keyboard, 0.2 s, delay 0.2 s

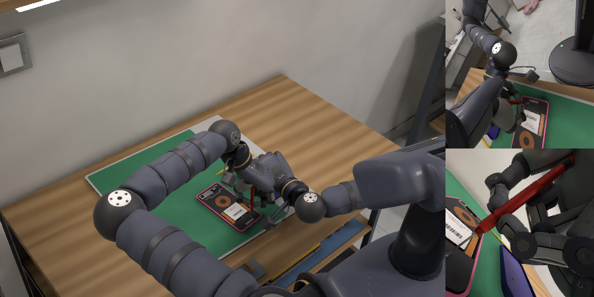R 108 961 1012, -26 64 73, -52 -72 45, 0, tips 35 65 102, 21 42 64, 5 40 64, -10 38 59, -22 38 55. L 91 947 870, -16 99 5, -99 -16 3, 0, tips 17 -36 107, 18 -57 108, 7 -45 63, -10 -43 56, -22 -42 51. Base. Camera 1796, 2 66 75, 100 -2 0

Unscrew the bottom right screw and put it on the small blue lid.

L> f1 q2
